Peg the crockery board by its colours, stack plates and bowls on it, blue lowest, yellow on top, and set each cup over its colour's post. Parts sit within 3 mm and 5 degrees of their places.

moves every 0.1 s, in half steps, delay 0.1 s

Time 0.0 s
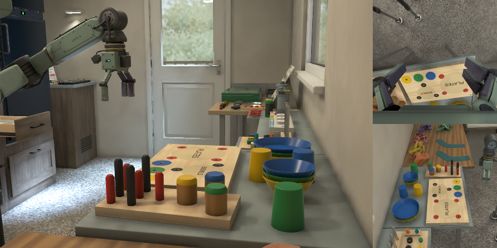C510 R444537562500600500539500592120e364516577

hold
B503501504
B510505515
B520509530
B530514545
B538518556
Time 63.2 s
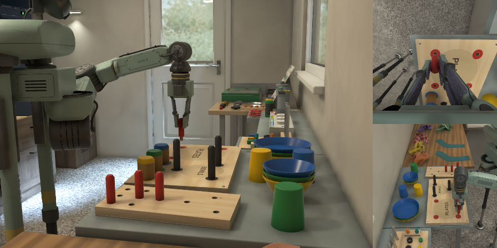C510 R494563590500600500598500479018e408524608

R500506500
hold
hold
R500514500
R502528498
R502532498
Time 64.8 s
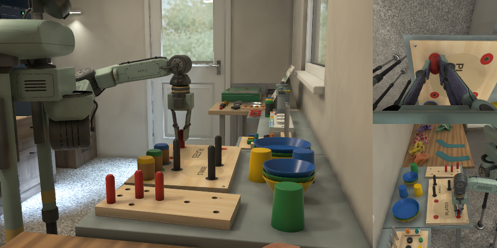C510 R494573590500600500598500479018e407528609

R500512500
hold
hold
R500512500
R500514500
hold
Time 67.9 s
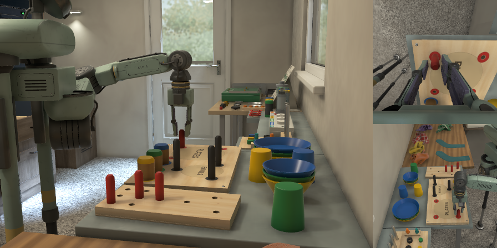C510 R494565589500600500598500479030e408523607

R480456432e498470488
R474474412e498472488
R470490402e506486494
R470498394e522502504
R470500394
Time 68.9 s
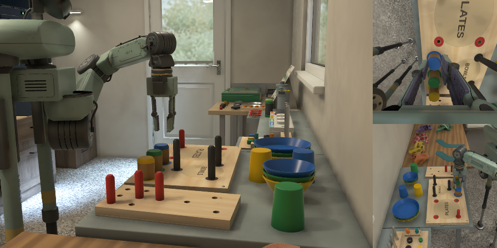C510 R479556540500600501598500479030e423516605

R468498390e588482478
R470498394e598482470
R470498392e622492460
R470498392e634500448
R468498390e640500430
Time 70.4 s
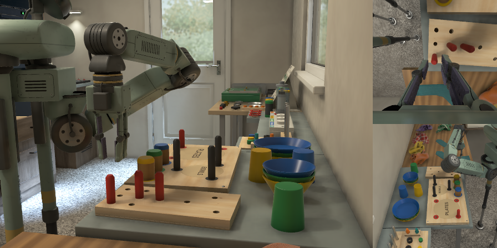C510 R456557461500600501598500479030e496515539

R500520498e514526494
R500510500498500500500e508514500
hold
R500500500
hold
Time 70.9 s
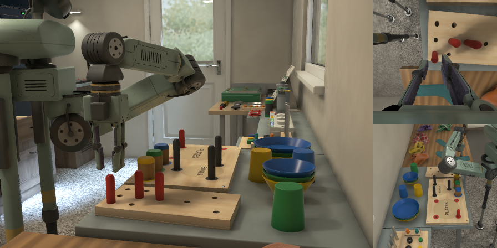C510 R456561460500600500598500479030e498518538

R500512500
R500536500
R500554500
R500554500
R500538502
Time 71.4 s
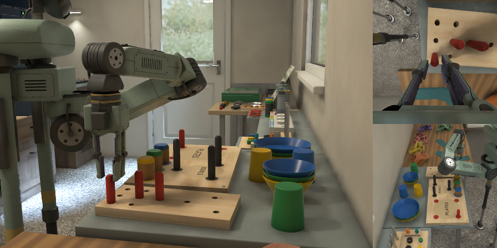C510 R456569460500600500598500479030e500522538

R498518502
R500504500
hold
R500500500500500500479
hold
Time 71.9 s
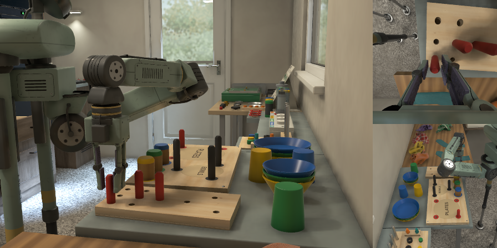C510 R456572460500600500598500479030e501523538

hold
hold
hold
hold
hold
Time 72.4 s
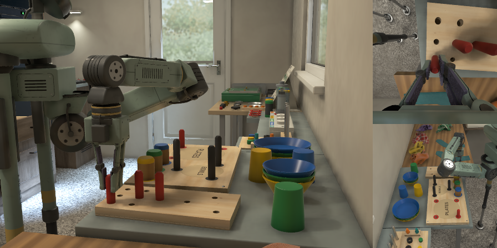C510 R456572460500600500598500479018e501523538

hold
R500474500
R502446504e488474506
R506422518
R512414538
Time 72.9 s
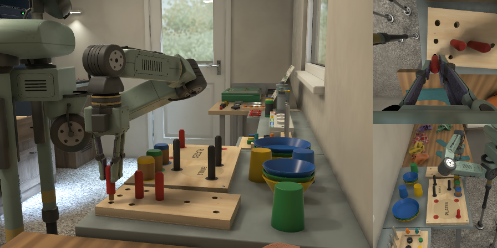C510 R456562462500600500598500479018e499519540

R522426564
R528450586
R532474600e468520608
R534488606e440504632
R536494610e414496642
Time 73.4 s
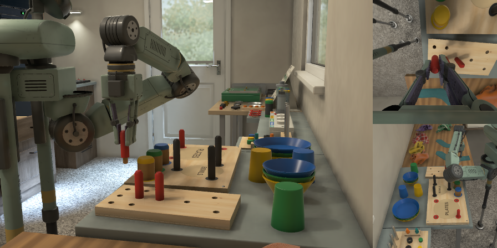C510 R464550484500600499598500479018e491522564

R536494612e396496638
R534494608e388498620
R534494606e380498606
R534494608e372500592
R534494606e372498574
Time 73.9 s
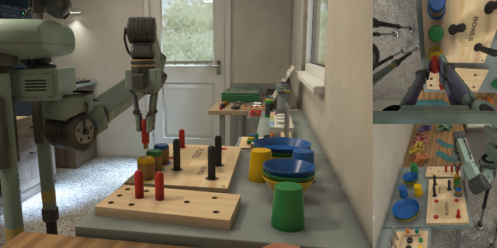C510 R473548512500600499598500479018e461522595

R536494610e370496558
R536494608e376490542
R536494610e380486528
R534498604e402490516
R532520600e418500512
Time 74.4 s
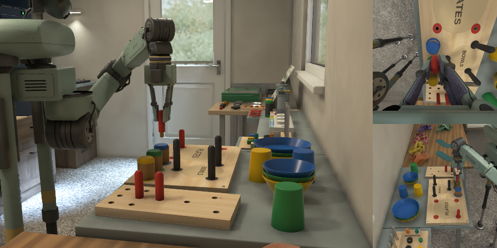C510 R482547541499600499598500479018e429521606

R530544588e428502508
R520566560e444506506
R510576534e466520508
R504562512e488524508
R502536502
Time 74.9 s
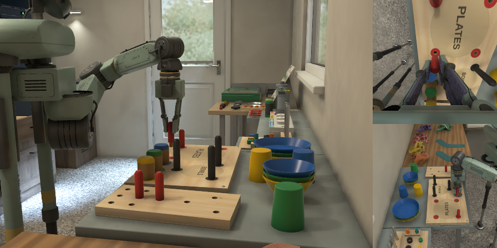C510 R486562555500600500598500479018e417525608

R502514500
R500504500
hold
hold
R500514498
R500528496
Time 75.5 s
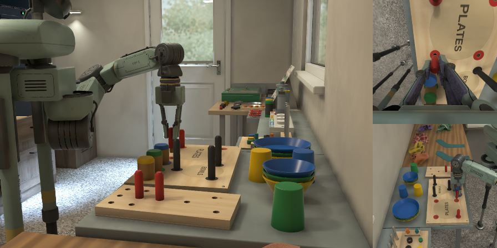C510 R486564555500600500598500479018e417526609

R500532498
R500528498
R500530500e496508502
R500532500
R500526500
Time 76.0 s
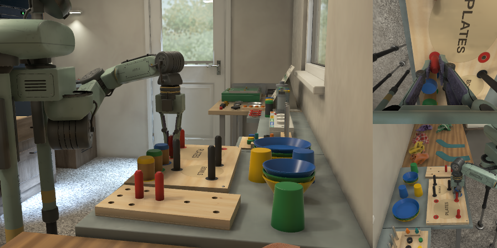C510 R486571555500600500598500479018e417529610

hold
hold
hold
R500504498
R500498498
hold
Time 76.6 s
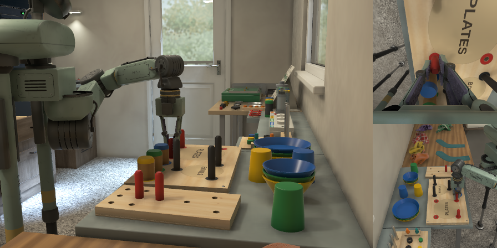C510 R487573555500600500598500479018e417530610

hold
R500498500500500500512
hold
hold
hold
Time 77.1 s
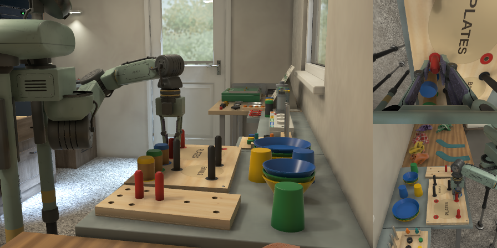C510 R487573555500600500598500479030e417529610

R500496500
R500474498
R500450496
R498430484500498500500e508458486
R494426466500494500500e512444480
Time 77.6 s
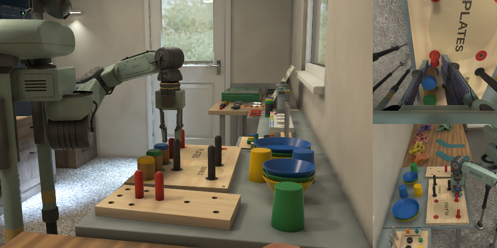C510 R486563553500600500598500480030e418525608

R490440442500482500500e520442476
R486466424500470502500e544466482
R484486408500464502500e570484486
R482496398498462500500e580486482
R480500394498462500500e576474474
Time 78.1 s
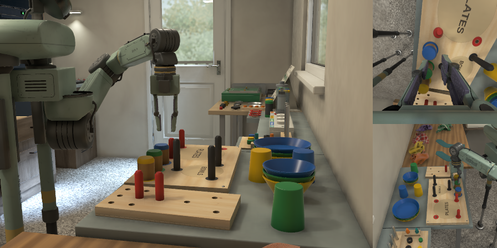C510 R483554532500600501600500505030e431515603

R480500392498464500500e586474464
R482502392498464500500e600482456
R482502392498462500500e606488448
R482502394498462500500e608488436
R480500390498462500500e608488424
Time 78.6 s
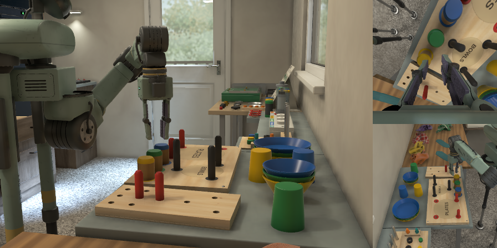C510 R477554504500600501592500539030e457509590

R482500392498464500500e602490414
R482500392498462500500e598494404
R482502390498462500500e594498394
R482504396498464500500e582504394
R484516414498470500500e572520408
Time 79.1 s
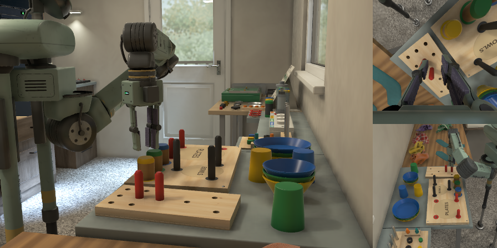C510 R472554475500600501574499567030e482507564

R490526442498480500500e558536434
R496530470498488500500e542540462
R500526490498496500500e526534486
R500514500e512520498
hold
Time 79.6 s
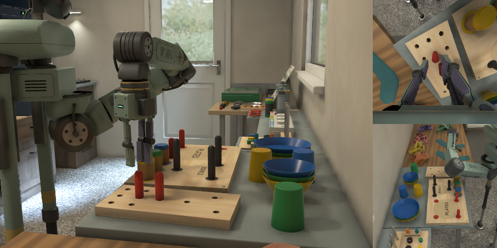C510 R471560467500600500567500574030e492515554

R500500502
hold
R500504500
R500526500
R500548500
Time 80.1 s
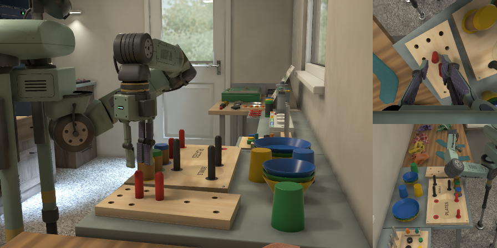C510 R471563468500600500567500574030e492516554

R502554500
R502546502
R500530502
hold
hold
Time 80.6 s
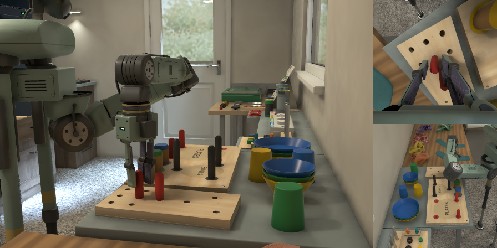C510 R471572468500600500567500574030e494520555

R500498498500500500479
hold
R500500500
hold
hold
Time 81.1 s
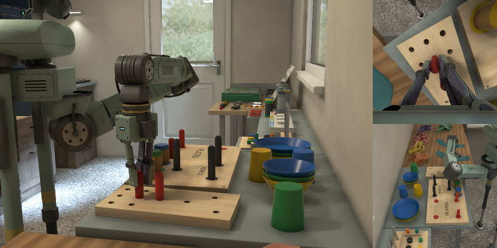C510 R471572468500600500567500574018e494520555

hold
hold
hold
R500476500
R500448500
R502420502e484466498
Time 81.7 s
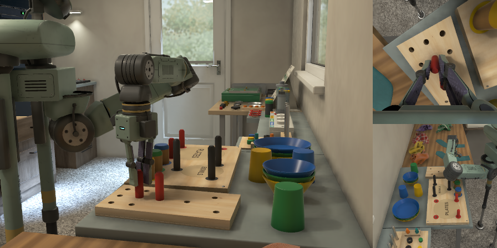C510 R471569468500600500567500574018e493518555

R504406506e480462502
R510404522
R522412542
R534438568
R542466586
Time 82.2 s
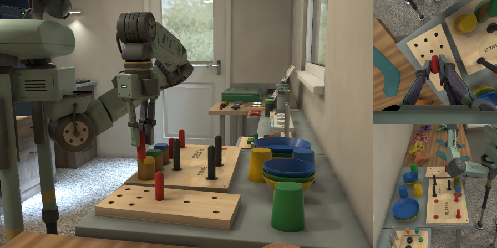C510 R474546474500600499567500574018e488514561

R548486594e472534578
R552496598e450520586
R550500596e434506586
R548502596e428502578
R550502598e424500572
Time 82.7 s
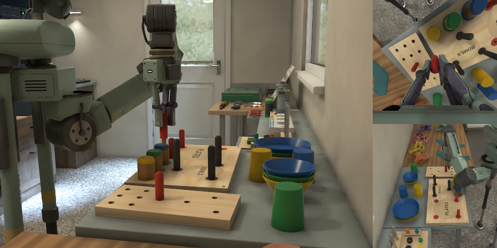C510 R487542499500600499567501574018e475519583

R550502598e420496564
R550500596e424494552
R550500598e426490542
R548500596e440496534
R550500598e442492526
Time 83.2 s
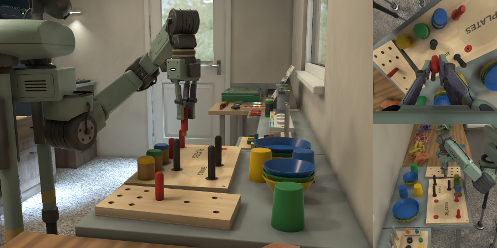C510 R500543525499600499567501574018e456518596

R550500596e456498520
R548500594e462496514
R550500596e466492510
R550500596e480500508
R550500598e494510508
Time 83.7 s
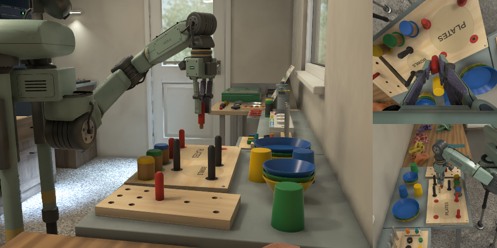C510 R513543550499600499567501574018e446517600

R550502596e500510506
R550508594e494492498
R548516590e496494498
R542540580e502516506
R536566566e504534514
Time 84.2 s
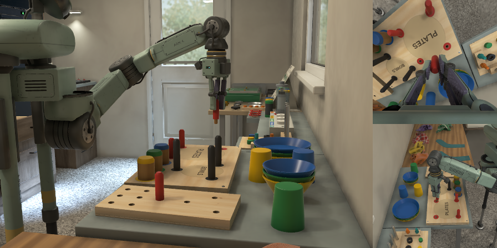C510 R525545575499600499567501574018e446519601

R524582540e500542518
R512582518e496542518
R504560502e494530512
R502536498
R500514498
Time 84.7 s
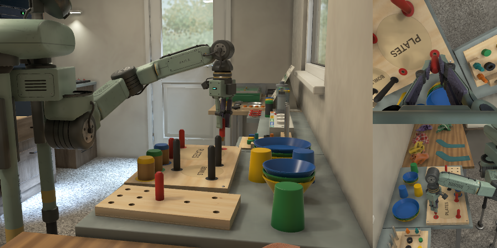C510 R529563583500600500567500574018e446528605

hold
R500500500
hold
R500502500
R500514498
R500526498
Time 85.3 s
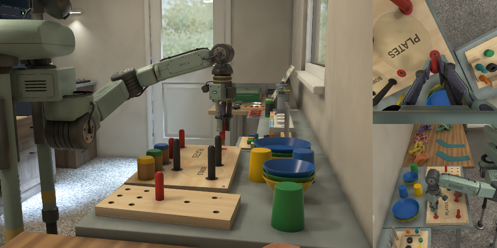C510 R529565583500600500567500574018e445529605

R500530500
R500528500
R500530500
R500534500
R500528500
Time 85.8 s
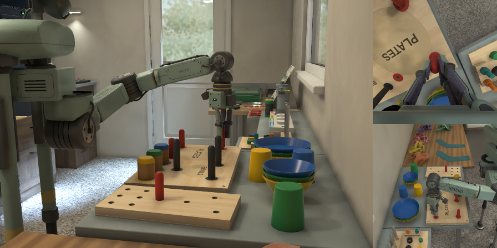C510 R529572582500600500567500574018e445533606

hold
R500512500
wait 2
R500504500e502492498
R500498500
hold
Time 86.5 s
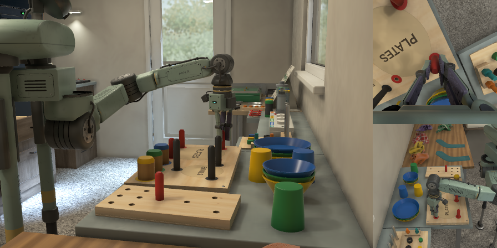C510 R529573583500600500567500574018e445532606

hold
R500498500500500500512
hold
hold
hold
hold
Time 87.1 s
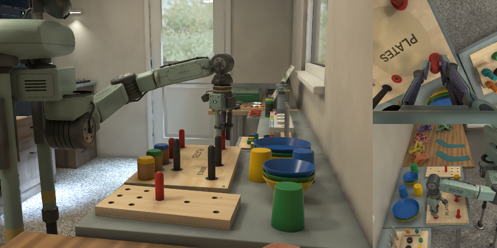C510 R529572583500600500567500574030e445532606

hold
R500486500
R500464498
R498438492
R494418480e506456484
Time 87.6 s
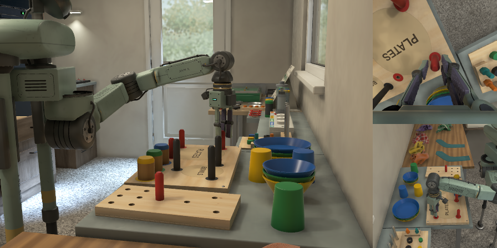C510 R529565582500600500567500574030e446529605

R484418460e502450482
R474434434e500458484
R468460416e500472488
R464480406e500478490
R462494402e502482490
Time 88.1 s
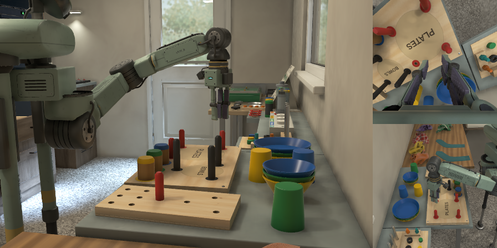C510 R523551567500600500567499574030e446519601

R460498400e506482488
R460500398e512480486
R462498402e516478484
R462498402e520476480
R460498398e524474474
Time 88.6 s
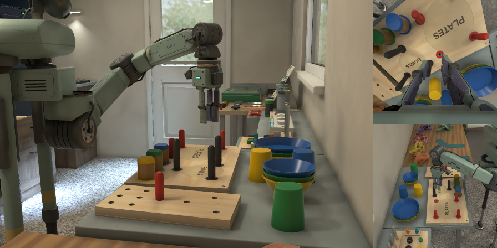C510 R513550541500600501567499574030e449513597

R460498398e540490474
R462498400e552502474
R462498398e564508468
R462498400e564502462
R462498400e570504454
